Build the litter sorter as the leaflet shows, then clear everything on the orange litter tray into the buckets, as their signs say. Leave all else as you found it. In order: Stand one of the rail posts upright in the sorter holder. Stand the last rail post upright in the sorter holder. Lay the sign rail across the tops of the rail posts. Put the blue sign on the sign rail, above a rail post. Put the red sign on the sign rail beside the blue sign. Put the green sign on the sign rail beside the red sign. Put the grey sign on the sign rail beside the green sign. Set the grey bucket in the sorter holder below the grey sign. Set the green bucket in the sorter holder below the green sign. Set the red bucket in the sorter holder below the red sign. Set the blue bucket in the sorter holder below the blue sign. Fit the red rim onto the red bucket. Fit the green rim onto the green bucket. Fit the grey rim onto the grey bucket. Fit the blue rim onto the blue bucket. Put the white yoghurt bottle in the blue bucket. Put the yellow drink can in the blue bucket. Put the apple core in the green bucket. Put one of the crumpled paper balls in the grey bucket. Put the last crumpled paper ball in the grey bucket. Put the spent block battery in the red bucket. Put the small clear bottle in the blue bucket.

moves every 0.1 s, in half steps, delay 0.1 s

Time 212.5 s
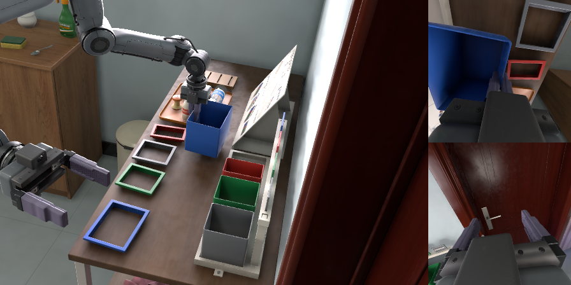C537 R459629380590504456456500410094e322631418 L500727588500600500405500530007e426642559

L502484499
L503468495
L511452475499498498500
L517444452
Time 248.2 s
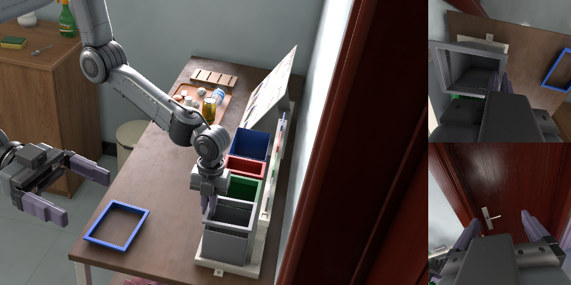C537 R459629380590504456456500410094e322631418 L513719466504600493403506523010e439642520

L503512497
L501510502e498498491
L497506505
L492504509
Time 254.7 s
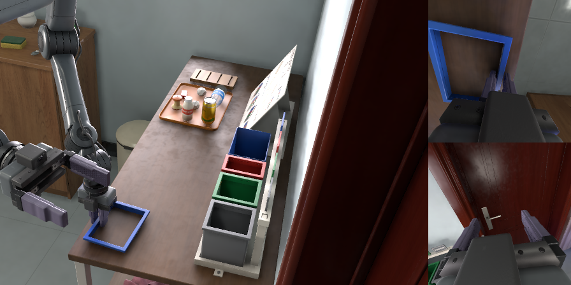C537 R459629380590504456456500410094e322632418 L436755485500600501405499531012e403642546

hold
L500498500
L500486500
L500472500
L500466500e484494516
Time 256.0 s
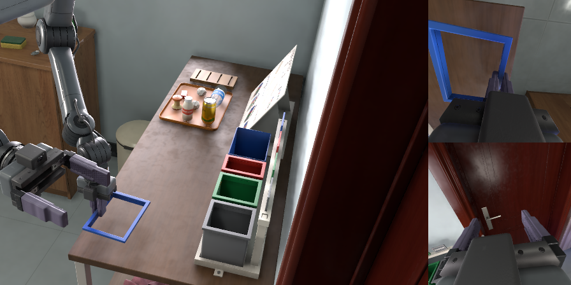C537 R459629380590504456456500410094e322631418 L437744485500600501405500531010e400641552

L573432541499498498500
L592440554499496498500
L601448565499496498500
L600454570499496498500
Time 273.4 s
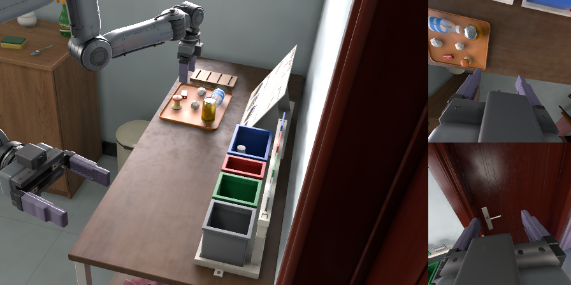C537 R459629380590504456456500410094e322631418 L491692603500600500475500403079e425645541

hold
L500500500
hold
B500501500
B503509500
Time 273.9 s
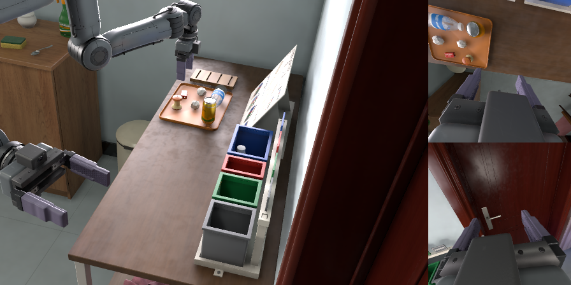C537 R459629380590504456456500410094e322631418 L490692605500600500475500403079e425645542

B509522499
B514536498
B518546498
B519549498
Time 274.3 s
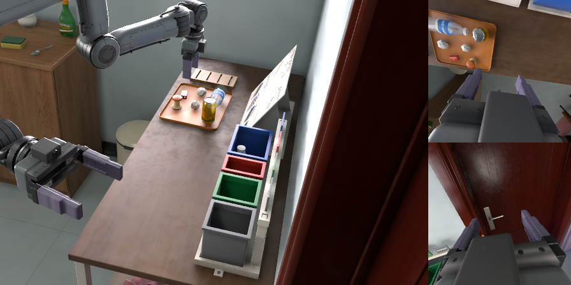C537 R466629386590504456456500410094e328631425 L497692610500600500475500403079e432645548

B517546498
B514536499
B508522499
B503508499
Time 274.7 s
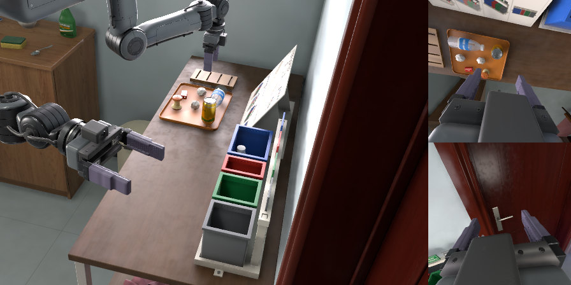C537 R481629400589504455455501411094e344631440 L514691625500600500474500403079e448645562

hold
hold
hold
hold
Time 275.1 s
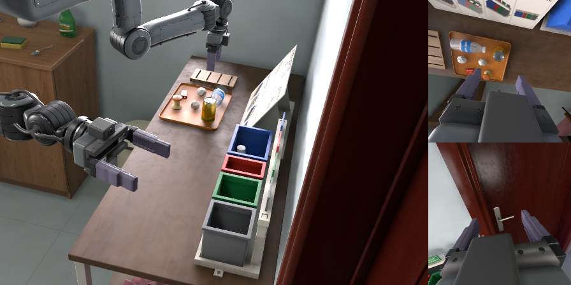C537 R482629401589504455455500411094e345631441 L515692625499600500474500403079e450645564

hold
hold
R500506500 L500504500
R500516500e500516500 L500516500e500516500
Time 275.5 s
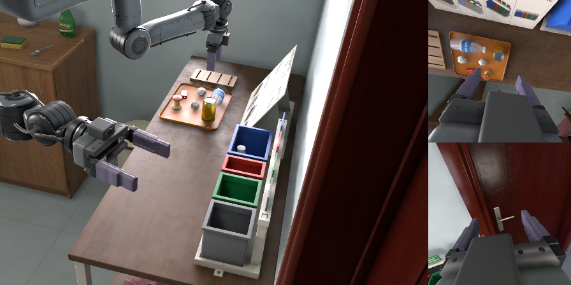C537 R482629401589504455455500411094e345631441 L515692626500600500474500403079e450645564

R500530500e500534500 L500532500e500534500
R500542500e500542500 L500544500e500542500
R500548500e500540500 L500548500e500540500
R500548500e500540500 L500548500e500540497
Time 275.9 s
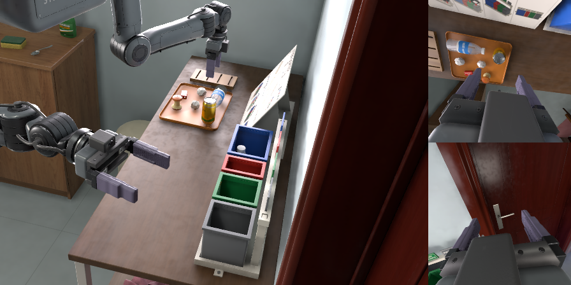C537 R482637401589504455455500411094e345637441 L515700626500600500474500403079e450651564

R500542500e500540500 L500542500e500540500
R500538500e500540500 L500538500e500540500
R500538500e500540500 L500536500e500540500
R500540500e500540500 L500540500e500540500
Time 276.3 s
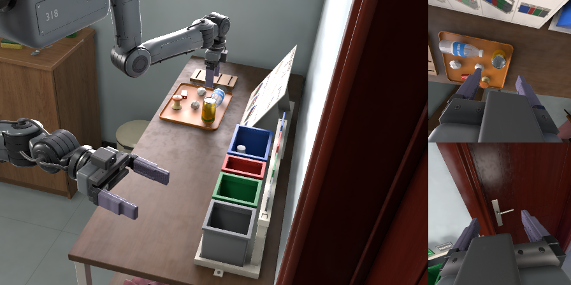C537 R482647401589504455455500411094e345646441 L515709626500600500474500403079e450660563

R500538500e500540500 L500540500e500540500
R500540500e500540500 L500540500e500540500
R500538500e500540500 L500538500e500540500
R500530500e500540500 L500530500e500540503
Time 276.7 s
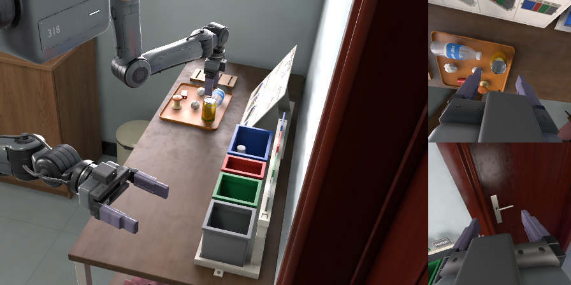C537 R482656401589504455455500411094e345655441 L515718626500600500474500403079e450668563

R500516500e500530500 L500516500e500528503
hold
hold
hold
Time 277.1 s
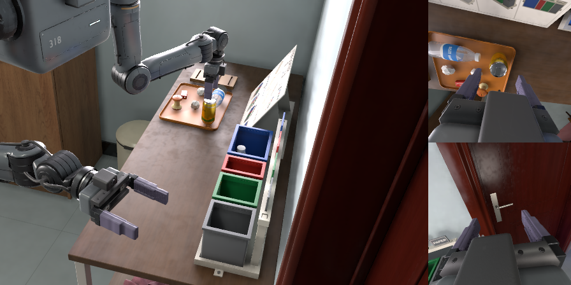C537 R482658401589504455455500411094e345661441 L515721626500600500474500403079e450674564

hold
L500502500
L501512502
L500526503
L500538503
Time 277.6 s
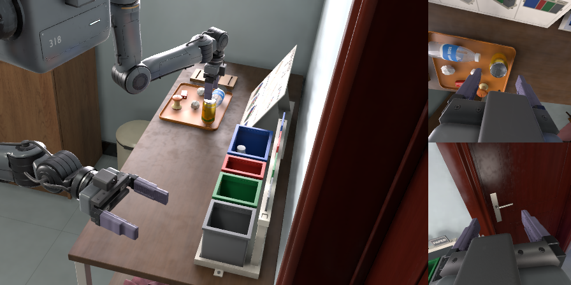C537 R482658401589504455455500411094e345661441 L515722626500600500474500403079e450674564

L500548503
L500560503
L501564502
L502550499
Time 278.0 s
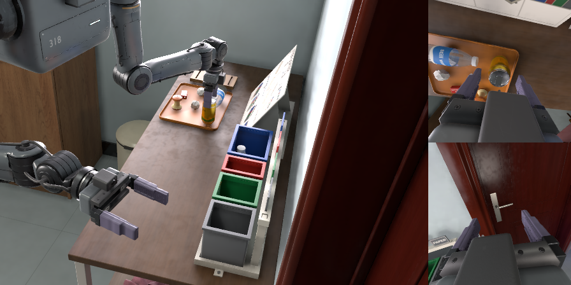C537 R482658401589504455455500411094e345661441 L515733626499600500474500403079e451674563

L500532500
L500516500
hold
hold
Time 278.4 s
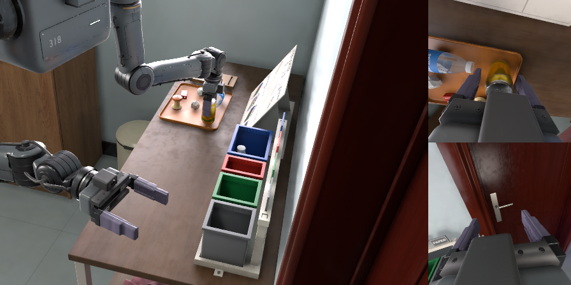C537 R482658401589504455455500411094e345661441 L515741626499600500474500403079e452674563

L500500500500500500494
hold
hold
hold
L500500500500500500494
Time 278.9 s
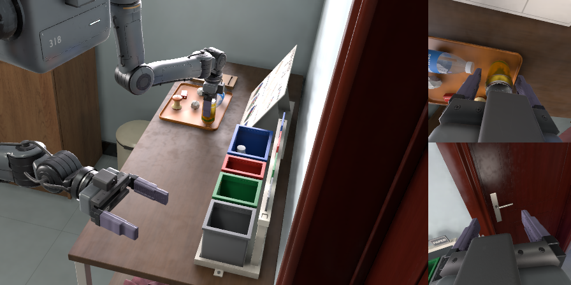C537 R482658401589504455455500411094e345661441 L515741626500600500474500403072e452674563

hold
L500500500500500500494
hold
L499500498500500500494
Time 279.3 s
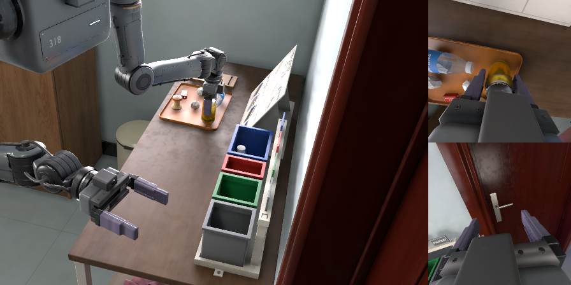C537 R482658401589504455455500411094e345661441 L515741626500600500474500403060e452674563

hold
L498500501500500500494
hold
L500500500500500500494
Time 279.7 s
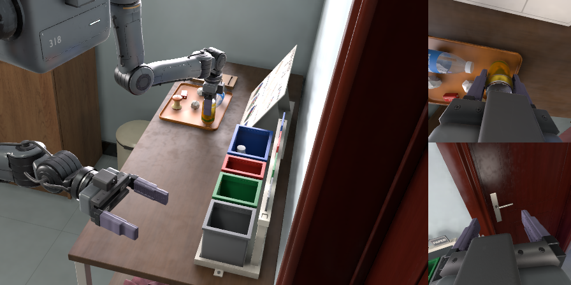C537 R482658401589504455455500411094e345661441 L515741626500600500474500403054e452674562

L502494499
L500486500
L500474500
L500466500
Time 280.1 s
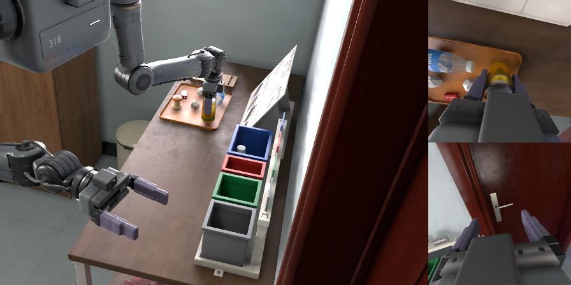C537 R482658401589504455455500411094e345661441 L515740626500600500474500403053e452674562

L500470500
L501480502
L501490502
hold
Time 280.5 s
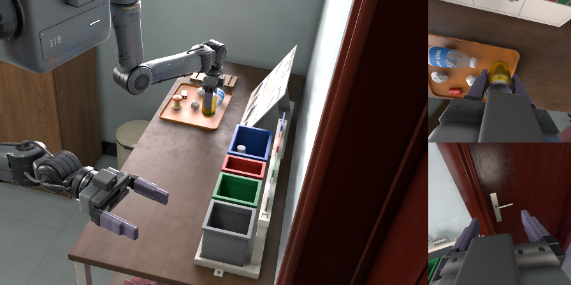C537 R482658401589504455455500411094e345661441 L515734626500600500474500403053e451674563

hold
hold
hold
L499500498
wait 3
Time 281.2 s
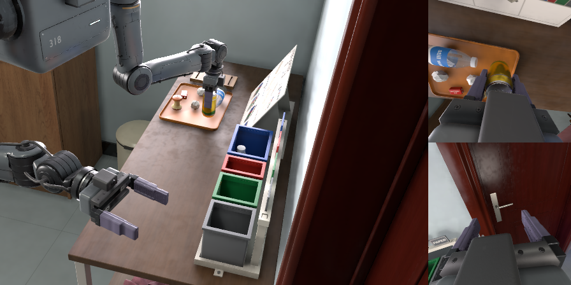C537 R482658401589504455455500411094e345661441 L515733626500600500474500403053e451674563

L500486500
L502470499
L505444493500504500500
L513422484500512500500
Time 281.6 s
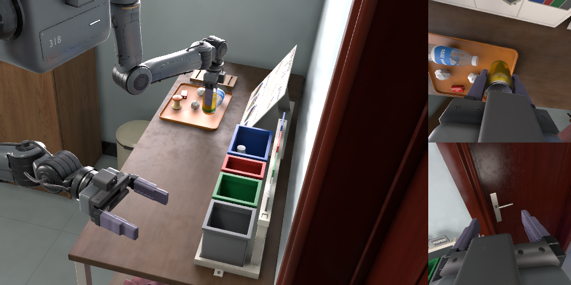C537 R482658401589504455455500411094e345661441 L515728626500600500474500403053e451674563

L528422469500524500500
L543438451498536501500
L559466433498548501500
L570490421500556500500
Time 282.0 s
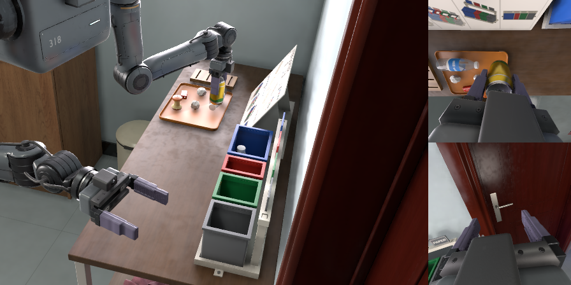C537 R482659401589504455455500411094e345661441 L523713617500600501453500412053e451674563

L575492412500558500500
L577480408500556500500
L571462410500548500500
L562448409499542498494
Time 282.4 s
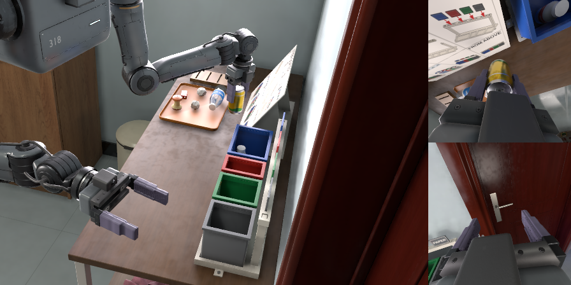C537 R482658401589504455455500411094e345661441 L539710598499600501421500439052e457674562

L543454399497544500500
L525468386498550501500
L510482377500554500500
L501494377500556500500
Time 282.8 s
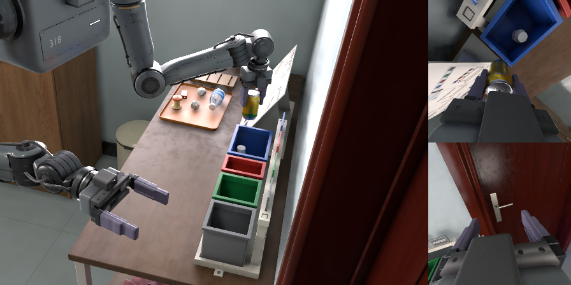C537 R482658401589504455455500411094e345661441 L547701574500600502404500471052e463673557

L496500379500556500500
L495504385498552501500
L496508407498542501500
L498512434499530498500
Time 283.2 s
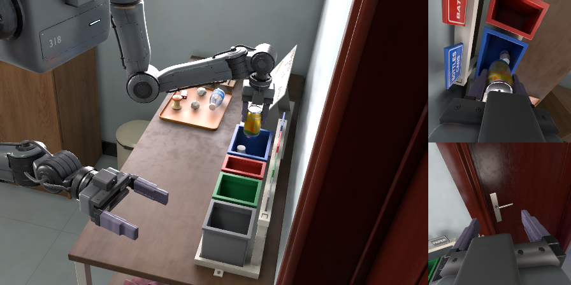C537 R482658401589504455455500411094e345661441 L547701551500600502400500508052e461673550

L497520466499516498500
L497534487498506501500
L499556493
L498578491500500500500
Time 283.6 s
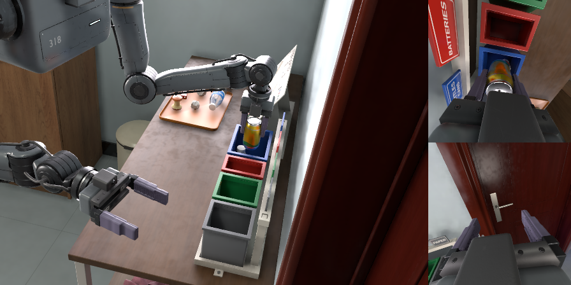C537 R482658401589504455455500411094e345661441 L546707542500600501403500523052e460673548

L496592493
L499596498
L501594502
L501586502
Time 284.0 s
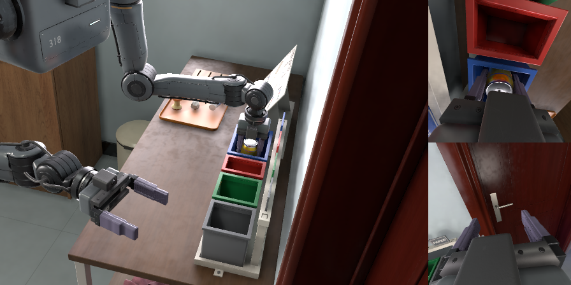C537 R482658401589504455455500411094e345661441 L546727540500600502403499523052e458674554

L500564500
L498540501
L500518500
hold
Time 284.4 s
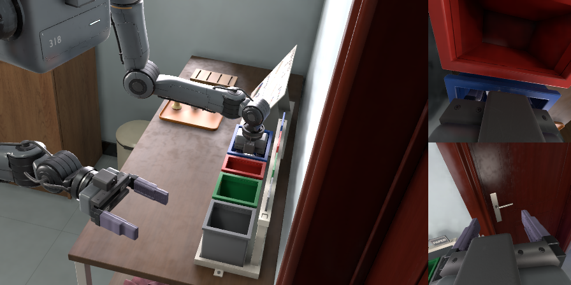C537 R482658401589504455455500411094e345661441 L546740540500600502403500523052e459674558

L500502500
hold
L500502500500500500510
L500502500500500500509
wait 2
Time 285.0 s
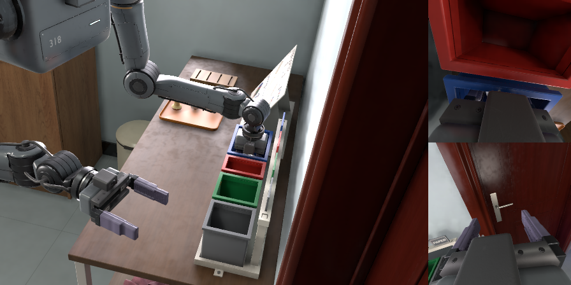C537 R482659401589504455455500411094e345661441 L546740540500600501403499523052e459674558

L500496500
L500484500
L500470500
L500444500
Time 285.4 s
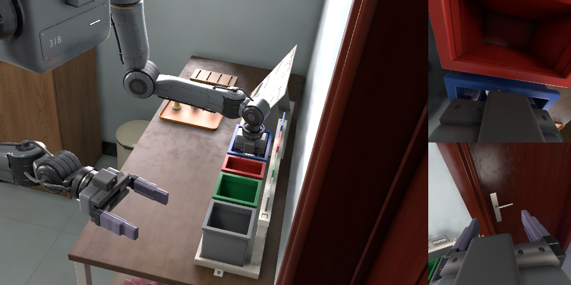C537 R482658401589504455455500411094e345661441 L546738540500600501403500523061e458674557

L502420499
L502418499
L498430501500498500500
L490450513500492500500e492502496
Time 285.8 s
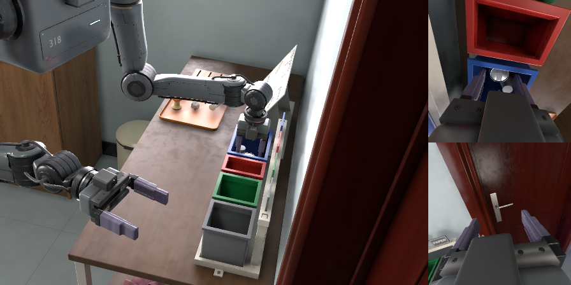C537 R482658401589504455455500411094e345661441 L546723540500600501403500523061e457674553

L481466527500484500500e481502505
L463474552501468502500e464504507
L448478572501452502500
L441484585500444500500
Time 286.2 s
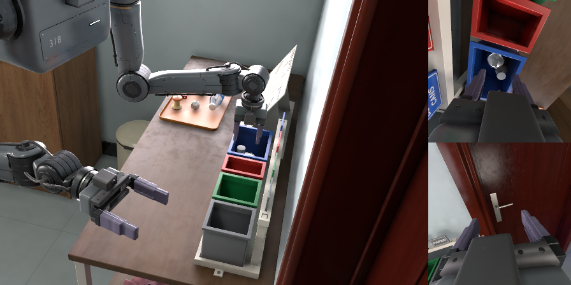C537 R482658401589504455455500411094e345661441 L541714547500600501400500509061e453674553

L442492590500442500509
L449502589500440500500
L457512585500438500500
L463522583501438502500
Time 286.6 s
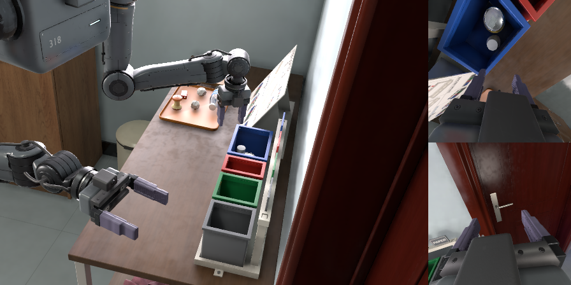C537 R482658401589504455455500411094e345661441 L529712566500600501406500465061e441674554

L467528582501440502500
L471532581500440500500
L473536580500438500500
L476536574503438500500
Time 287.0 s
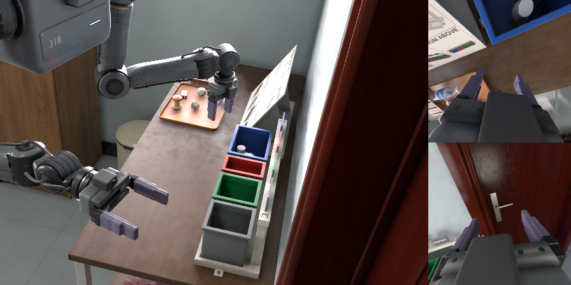C537 R482658401589504455455500411094e345661441 L521718584499600500433500426070e437674554

L476532572503440500500
L475528567500440500500
L476524559500438500500
L477518553502438499500
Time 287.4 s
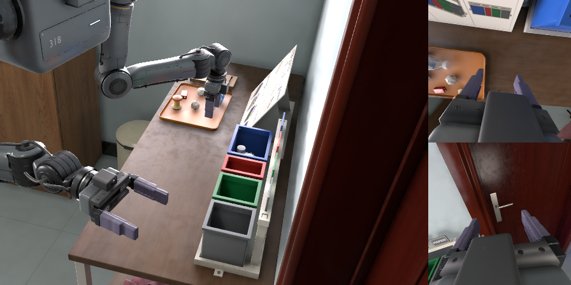C537 R482659401589504455455500411094e345661441 L516725600499600500474500403070e438674555

L478514549502444499500
L486510530500466500500
hold
hold
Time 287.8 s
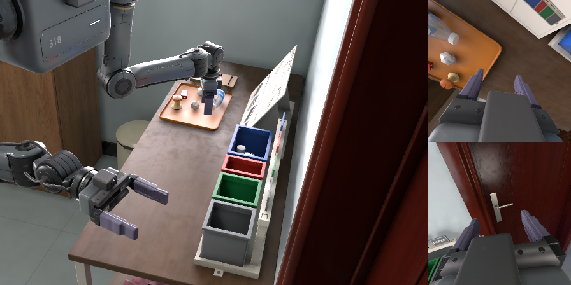C537 R482659401589504455455500411094e345661441 L511729610500600500513500401070e440674556

hold
L490504519501474502500
L479508538501448502500
L473508543500440500500
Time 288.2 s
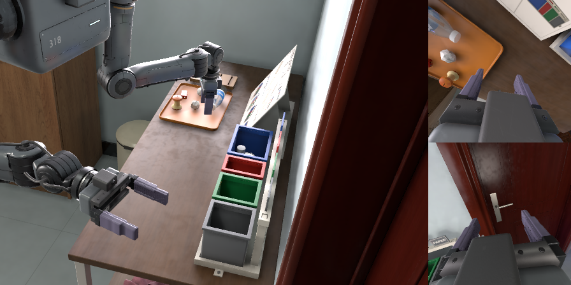C537 R482658401589504455455500411094e345661441 L511729610499600500516500401070e440674557

L475506539500438500500
L477504538500438500500
L474502537502438499500
L474502535502438499500
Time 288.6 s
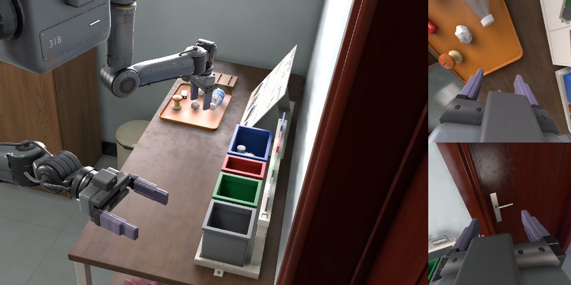C537 R482658401589504455455500411094e345661441 L505731621499600499564500423070e442675558

L474502532500440500500
L474500532500440500500
L476496530500440500500
L475496529501440502500
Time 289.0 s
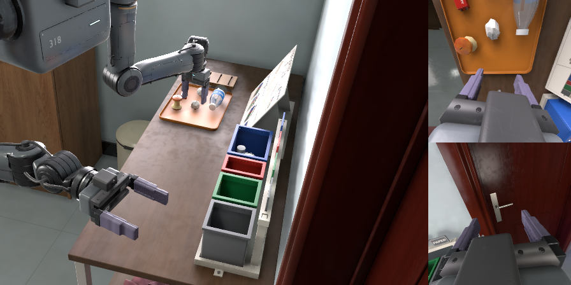C537 R482658401589504455455500411094e345661441 L499731628500600500592500461070e444675560

L475498529501438502500
L475498529500438500500
L475498529500440500500
L475498529500440500500
